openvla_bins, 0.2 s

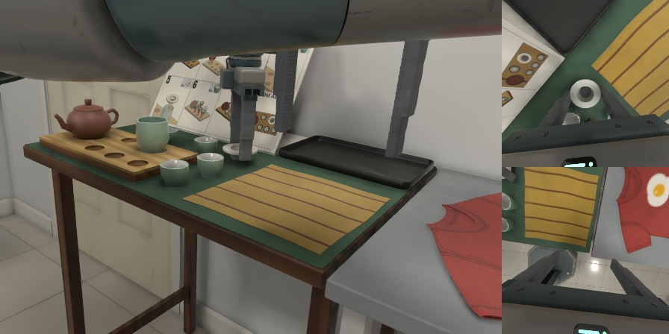R 96 -40 478, -6 94 32, 81 24 -54, 128. L -21 -38 852, -6 94 32, 26 33 -91, 71. Base. Camera 271, 6 -94 -32

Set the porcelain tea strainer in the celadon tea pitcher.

128 128 128 128 128 128 255 128 94 116 128 128 128 130 128 128 128
